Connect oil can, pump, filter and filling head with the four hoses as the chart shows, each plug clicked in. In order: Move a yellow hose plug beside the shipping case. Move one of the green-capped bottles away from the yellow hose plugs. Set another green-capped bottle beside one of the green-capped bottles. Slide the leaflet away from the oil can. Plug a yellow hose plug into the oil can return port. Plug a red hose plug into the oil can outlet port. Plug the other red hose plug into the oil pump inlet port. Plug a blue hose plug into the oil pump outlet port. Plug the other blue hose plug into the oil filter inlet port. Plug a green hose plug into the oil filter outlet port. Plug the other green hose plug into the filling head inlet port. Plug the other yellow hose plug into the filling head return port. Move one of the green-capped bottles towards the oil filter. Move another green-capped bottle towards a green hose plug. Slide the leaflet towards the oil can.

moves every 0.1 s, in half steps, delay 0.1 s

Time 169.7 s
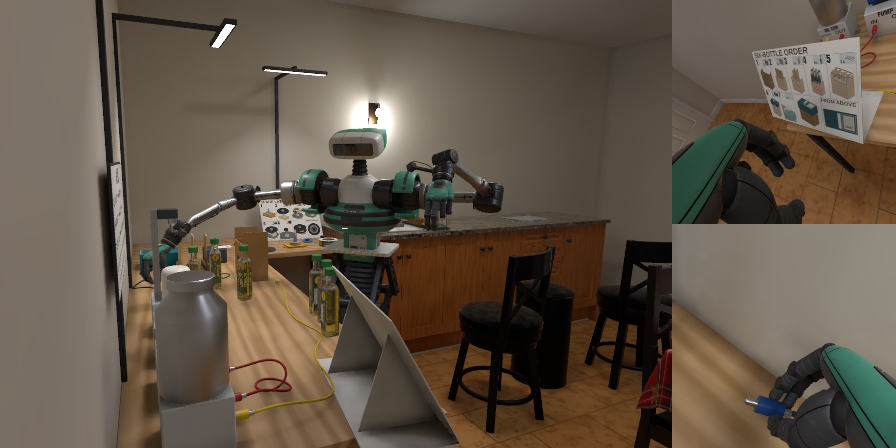C509 R338612647506599485416497446011t515534624i524559626m506560625r490543556l478542551e403542734 L575548575500600500534500594032t515477624i524430625m506430625r490460566l478460560e642534649

R541474451513512504500
R544476451514512505500
R550476453513514504500e498492459
R557480455511516503500
R565486460509520503500
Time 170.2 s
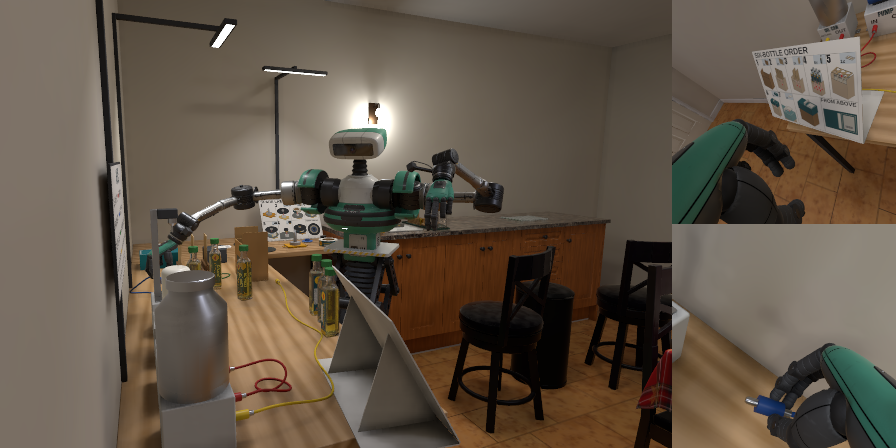C509 R350605634501600496410499457010t515534624i524559625m506559625r490543556l478542551e403541725 L575548575500600500534500594032t515477624i524430625m506430625r490460566l478460560e642534649

R573494464507522501500
R578498470504524501500
R583502474503526500500
R584506478501528499500
R584508481501528499500
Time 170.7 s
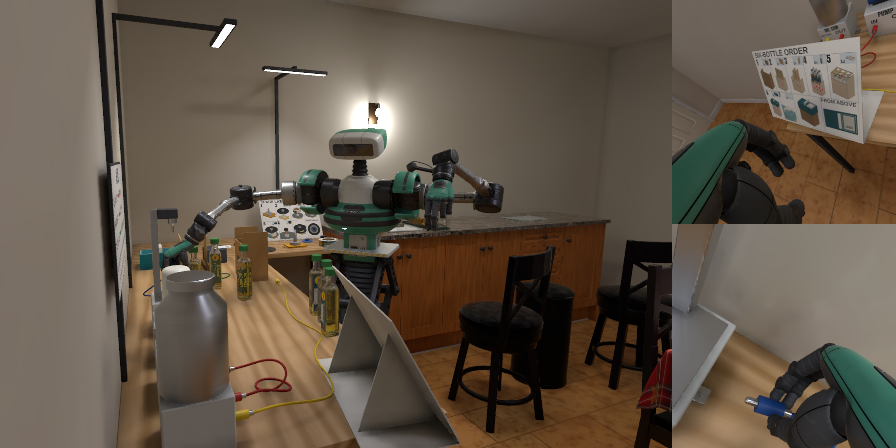C509 R370604626500600499402500478010t515534624i524559625m506559625r490543556l478542551e403542717 L576548575500600500534500594032t515477624i524430625m506430625r490460566l478460560e642534649

R586508479501528499500
R586506479501526499500
R586506479500526500500
R584506481500528500500
R586506479501528499500
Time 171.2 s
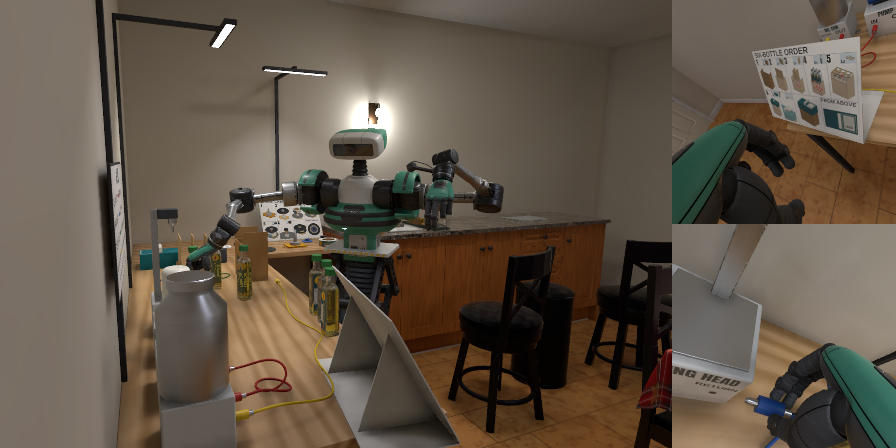C509 R389606622499600499400499499010t515534624i524559625m506559625r490543556l478542551e406545706 L576548575500600500534500594032t515477624i524430625m506430625r490460566l478460560e642534649

R586506479501528499500
R586508479501526499500
R580508480501526499500
R555506480498524493500
R526506481494518489500
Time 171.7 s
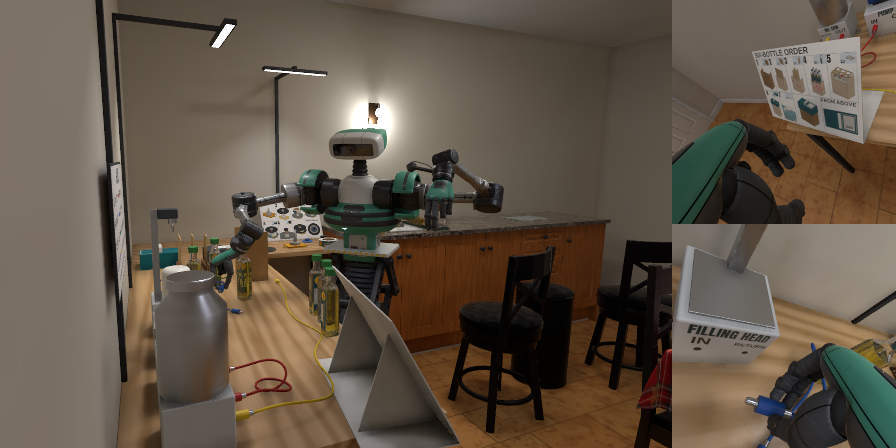C509 R411608616501600499403502525010t515534624i524559625m506559625r490543556l478542551e413548692 L576548574500600500534500594032t515477624i524430625m506430625r490460566l478460560e642534649

R505506489496510490500
hold
hold
hold
hold
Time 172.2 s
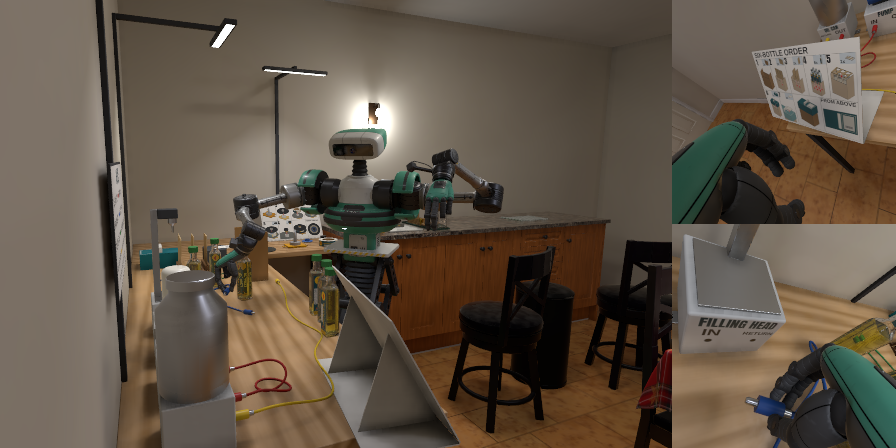C509 R412609614506600497405506529010t515534624i524559625m506559625r490543556l478542551e413549691 L575548575500600500534500594032t515477624i524430625m506430625r490460566l478460560e642534649

B501501500
B505505500
R500498500 B510510500
B516516500
B521521501
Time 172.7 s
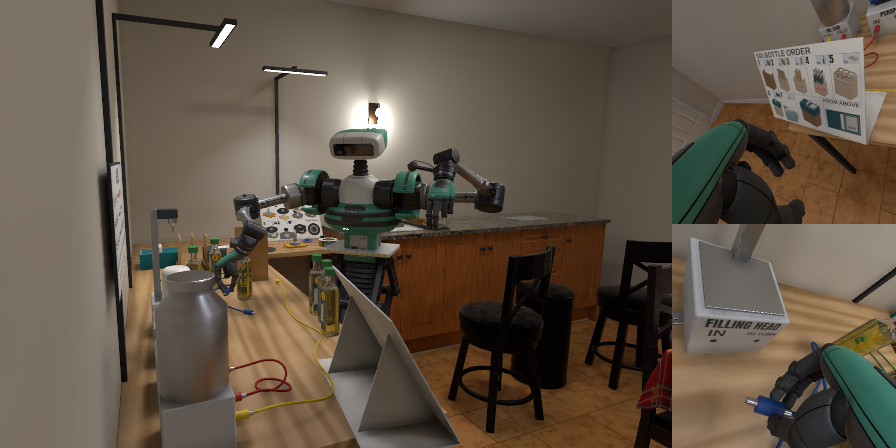C509 R414609611506600497405507529010t515534624i524559625m506559625r490543556l478542551e415549687 L577548571500600500534500594032t515477624i524430625m506430625r490460566l478460560e644534645

B526526501
B530530501
B534535500
B538538500
B540541500
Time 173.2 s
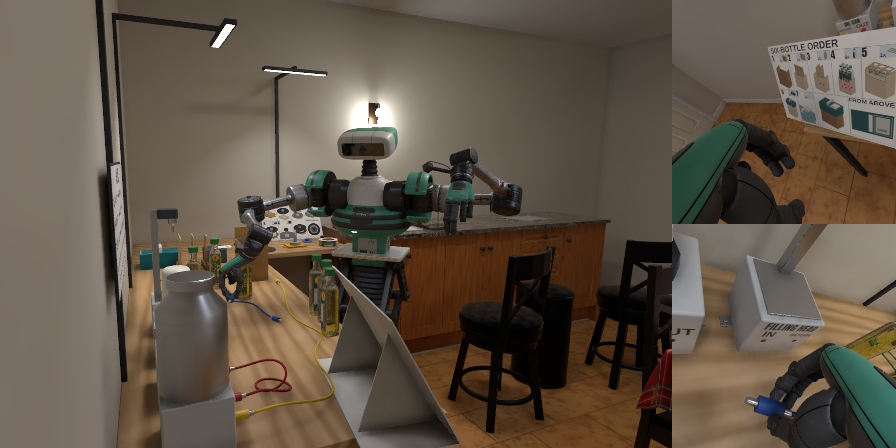C509 R425609587506600497404506529010t515534624i524559625m506559625r490543556l478542551e424549666 L588548547500600500534500594032t515477624i524430625m506430625r490460566l478460560e653534624

B542543501
B544545501
B545545501
B545545501
B544545501
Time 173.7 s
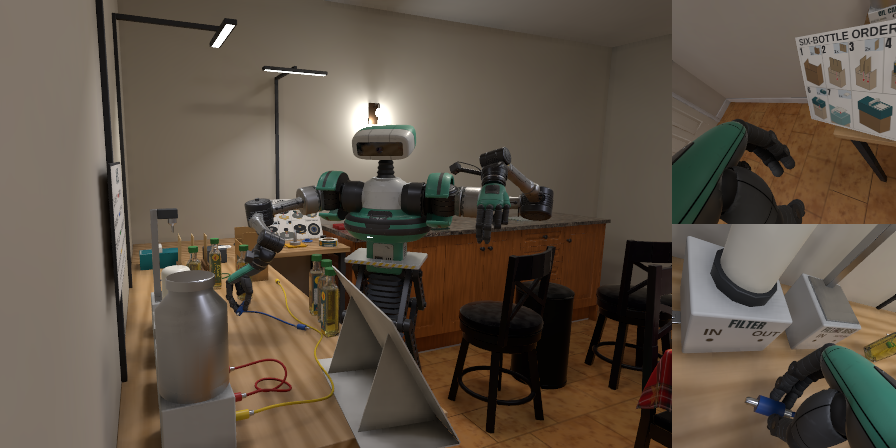C509 R438609557506600497404506529010t515534624i524559625m506559625r490543556l478542551e437549637 L601548518500600500533500594032t515477624i524430625m506430625r490460566l478460560e665534596

B542543501
B539540501
B537537501
B534534500
B529530500
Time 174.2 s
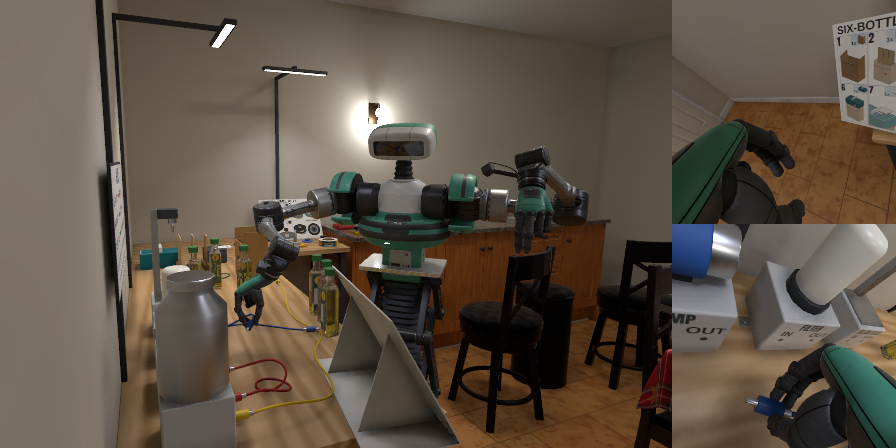C509 R448609534506600497404506528010t515534624i524559625m506559625r490543556l478542551e449549611 L612548495500600500533500594032t515477624i524430625m506430625r490460566l478460560e677534571

B524525500
B520520501
B515514500
B509509500
hold
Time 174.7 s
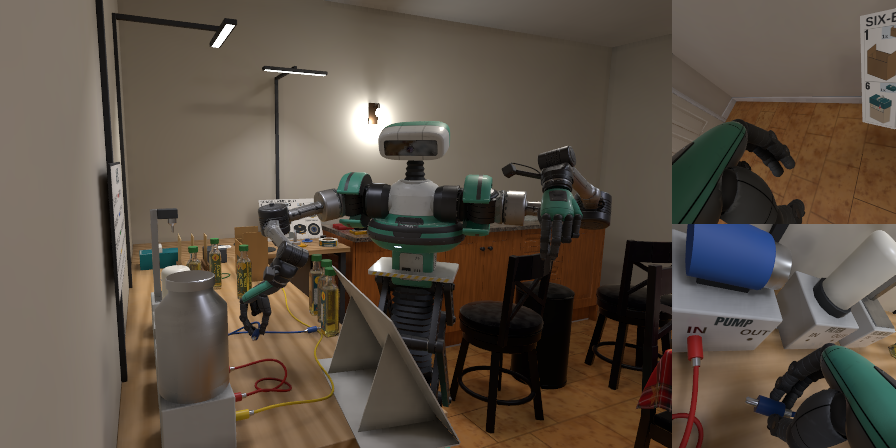C509 R454609521505600497404506528010t515534624i524559625m506559625r490543556l478542551e454549599 L617549483500600501533499594032t515477624i524430625m506430625r490460566l478460560e682534559

hold
hold
hold
hold
hold
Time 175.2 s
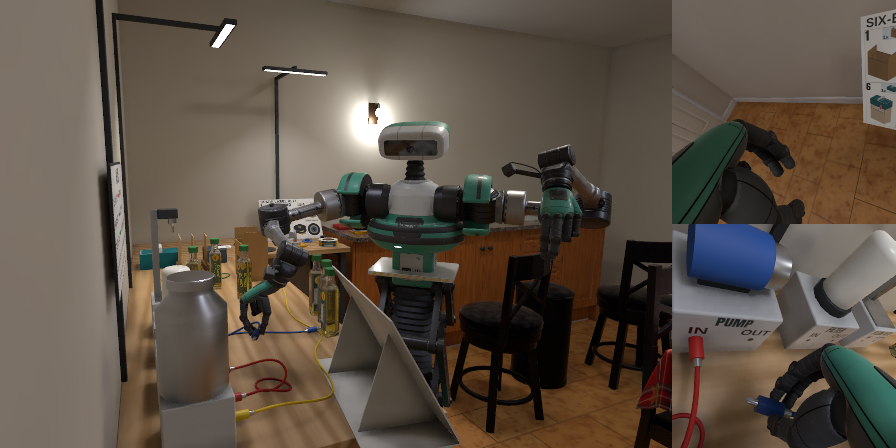C509 R454609522506600497404506528010t515534624i524559625m506559625r490543556l478542551e454549599 L617548483500600500533500594032t515477624i524430625m506430625r490460566l478460560e683534559

hold
hold
R497500503496512493500
R496502502491526483500
R493502502488532480500t505520493m499493498
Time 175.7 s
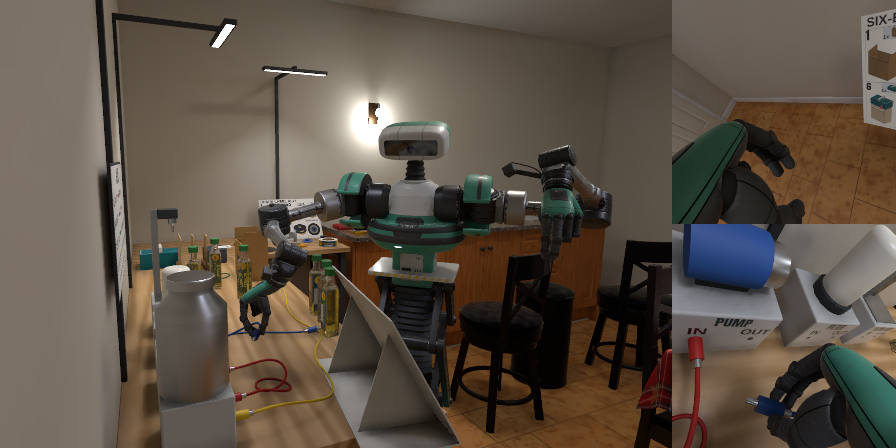C509 R454609522510599494407512536010t515534624i524559625m506559625r490543556l478542551e454549599 L617548483500600500533500594032t515477624i524430625m506430625r490460566l478460560e683534559

R494500503487532482500
R496498504487532482500
R497496506487534482500
R499496504484534482500
R497498506483532483500
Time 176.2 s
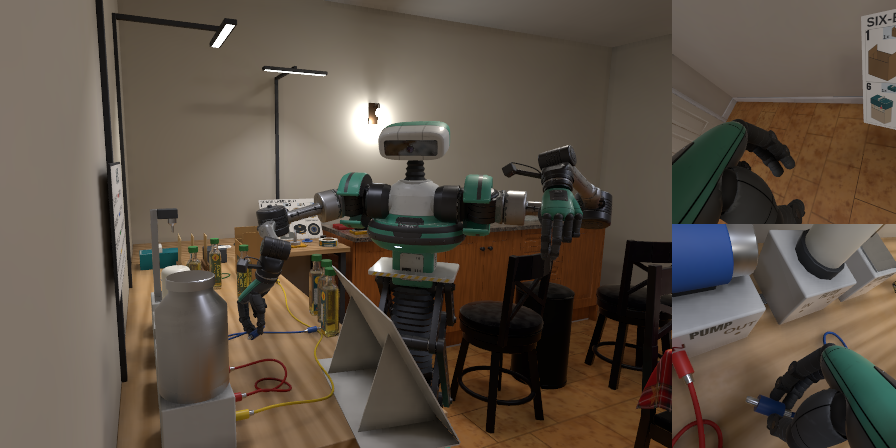C509 R453609522522595477425531558010t515534624i524559625m506559625r490543556l478542551e452551603 L617548483500600500533500594032t515477624i524430625m506430625r490460566l478460560e683534559

R496498504483532486500
R497500506483532486500
R499504504481532488500
R496508504481532488500
R496512504478532488500
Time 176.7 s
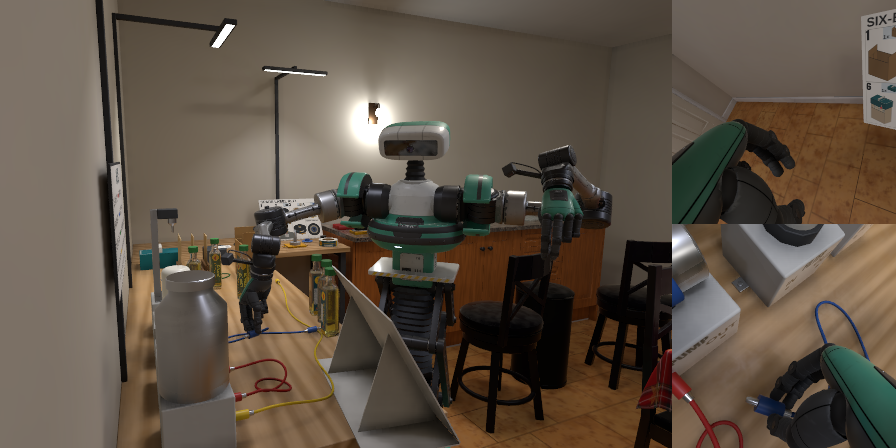C509 R452609522522587456447549570010t515534624i524559625m506559625r490543556l478542551e449552610 L617548483500600500533500594032t515477624i524430625m506430625r490460566l478460560e683534559

R493518504478532488500
R492526503479530491500
R490534502477530492500
R487544502477530492500t503520493m500493496
R487546502479528493500
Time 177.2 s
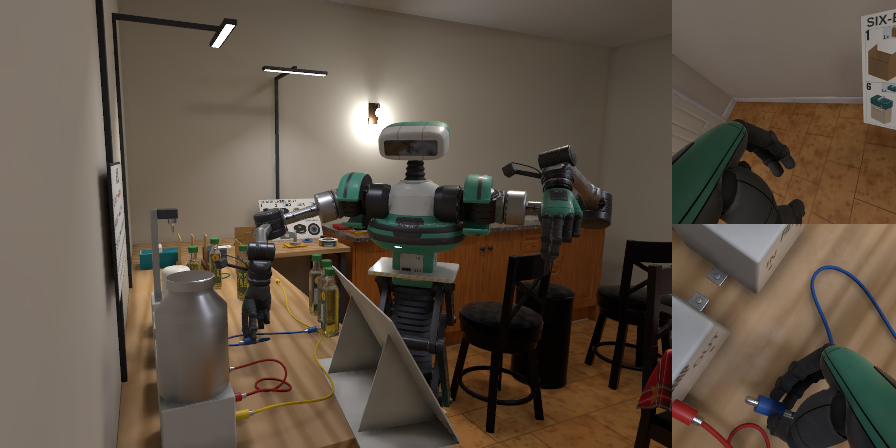C509 R450616522514574435472566569010t515534624i524559625m506559625r490543556l478542551e447555619 L617548483500600500533500594032t515477624i524430625m506430625r490460566l478460560e683534559

R493532502487518496500
hold
hold
R500498500500500500500
hold
hold
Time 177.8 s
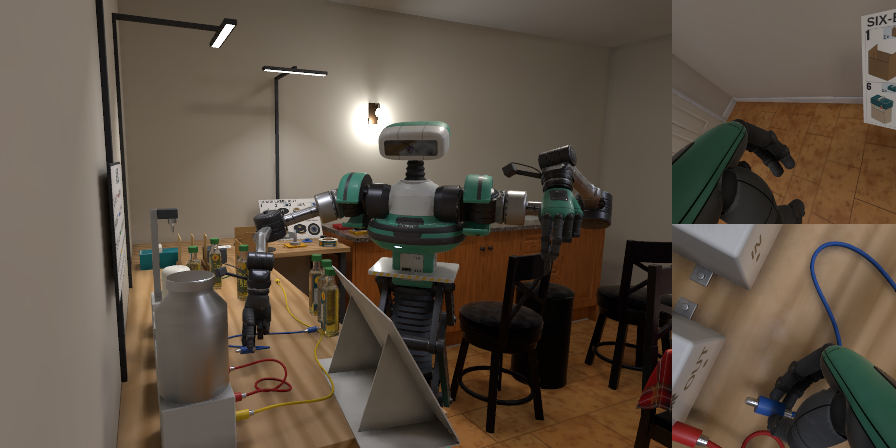C509 R449620522510570429479571567010t515534624i524559625m506559625r490543556l478542551e447557621 L617548483500600500533500594032t515477624i524430625m506430625r490460566l478460560e683534559

R477508498503506491500
R456514494507510484500
R447514491508512480500
R452512490507510484500
R462506491504506490500
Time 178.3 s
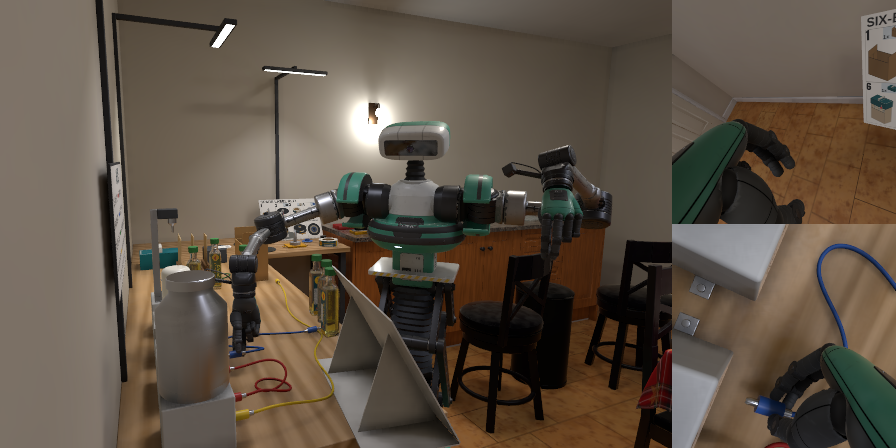C509 R439623520513572432492569572010t515534624i524559625m506559625r490543556l478542551e449558617 L617548483500600500533500594032t515477624i524430625m506430625r490460566l478460560e683534559

R473502491
R483498492
R486498495
R486498495
R487498493500502500500
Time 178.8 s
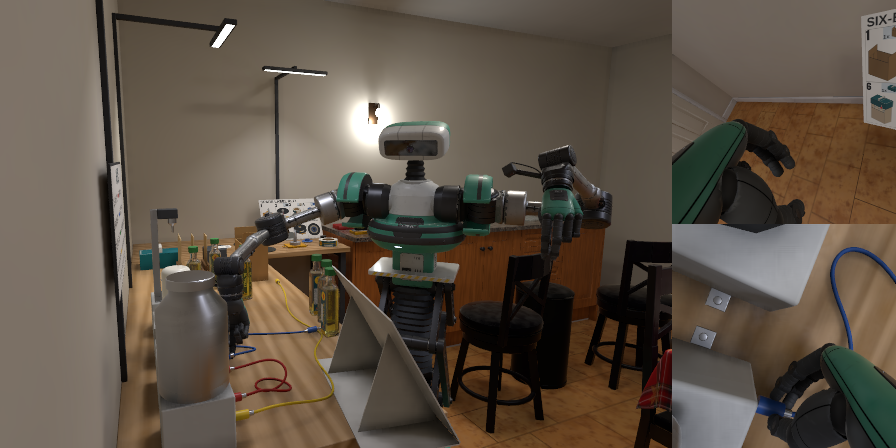C509 R434623518514572433494569572010t514534624i523559625m506559625r490543556l478542551e450558613 L617548483500600500533500594032t515477624i524430625m506430625r490460566l478460560e683534559

hold
hold
hold
hold
R511500505
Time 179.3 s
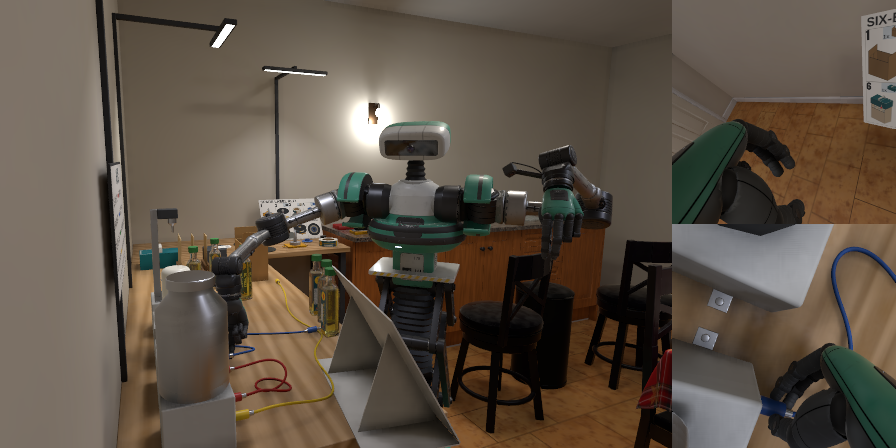C509 R434623518514573433494568573010t514534624i523559625m506560625r490543556l478542551e450558612 L617548483500600500533500594032t515477624i524430625m506430625r490460566l478460560e683534559

R529500513t505519493i498487495m500493497
R544500520
R544500520
R531498513500498500500
hold
